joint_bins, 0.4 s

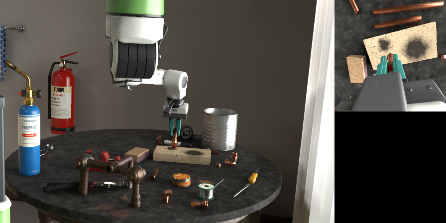R joints -68 76 86 40 -73 -69 -19, 838 479 862, 16 16 -97, 71 -71 0, 15. Torso joints 429. Camera -317 -1043 1349, 58 79 -21, 81 -58 5

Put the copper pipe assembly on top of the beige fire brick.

131 124 127 122 130 132 131 0 128
